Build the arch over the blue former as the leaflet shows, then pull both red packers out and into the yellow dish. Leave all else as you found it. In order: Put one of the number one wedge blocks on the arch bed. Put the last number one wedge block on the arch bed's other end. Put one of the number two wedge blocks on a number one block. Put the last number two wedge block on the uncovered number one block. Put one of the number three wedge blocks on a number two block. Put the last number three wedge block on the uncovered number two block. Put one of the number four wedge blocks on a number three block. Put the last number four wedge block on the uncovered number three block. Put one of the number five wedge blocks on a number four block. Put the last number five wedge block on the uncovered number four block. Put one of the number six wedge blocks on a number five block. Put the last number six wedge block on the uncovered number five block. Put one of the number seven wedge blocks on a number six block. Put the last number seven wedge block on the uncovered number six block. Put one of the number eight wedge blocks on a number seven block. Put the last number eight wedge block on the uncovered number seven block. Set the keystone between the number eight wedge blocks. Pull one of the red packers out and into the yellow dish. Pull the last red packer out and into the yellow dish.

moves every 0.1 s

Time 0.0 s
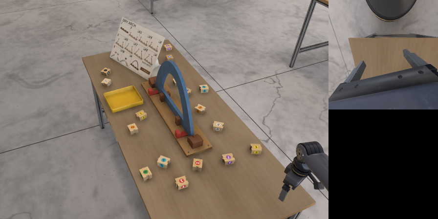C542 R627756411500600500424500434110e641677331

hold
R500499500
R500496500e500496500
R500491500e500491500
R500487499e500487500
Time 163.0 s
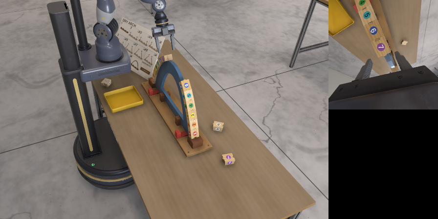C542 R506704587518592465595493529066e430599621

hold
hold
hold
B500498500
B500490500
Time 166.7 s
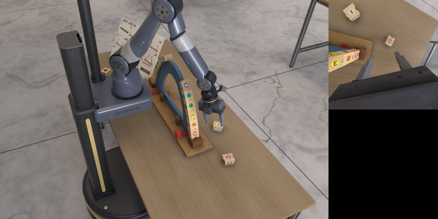C542 R564746492526596489577473442066e505616519

R530553482517531494500
R530553482517530494500
R530551482517528495500
R527545484515524496500
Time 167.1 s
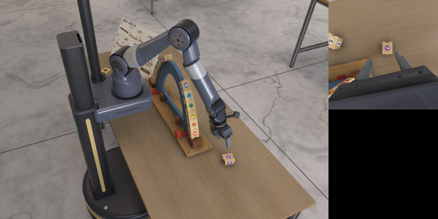C542 R577768484530595502542488410066e521637505

R523539488513520497500
R517531491510516498500
R511523494507511499500
R505512497503506499500
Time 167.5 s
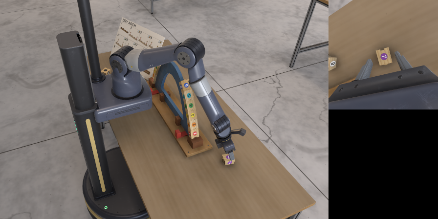C542 R583781480533594508523500403066e527653498

hold
R500499501
hold
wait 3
R499499500
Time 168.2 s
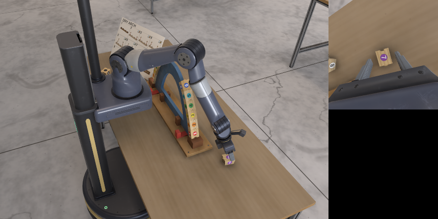C542 R584781480534594507522500402066e527654498

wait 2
R499499501
hold
R500505501
R501515501
R501521502
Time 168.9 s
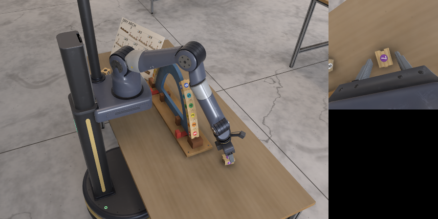C542 R584785481534594507522500402066e528656497

R500522502500500500500
R499519501
R500514500
R499508500
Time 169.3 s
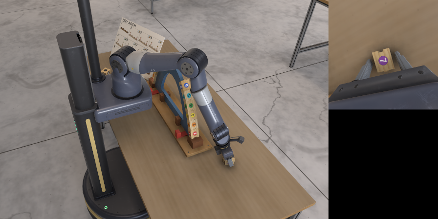C542 R584793481533594508522500402066e531663496

R499503500500500500500
hold
R500499501
hold
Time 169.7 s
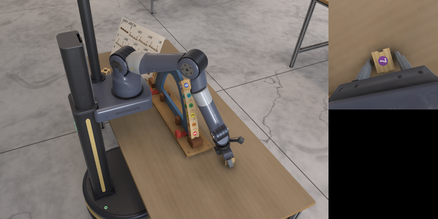C542 R584793481533594508522500402066e531664496

R500499500500500500460
R499499500500500500460
R499499500500500500460
R499499501500500500460
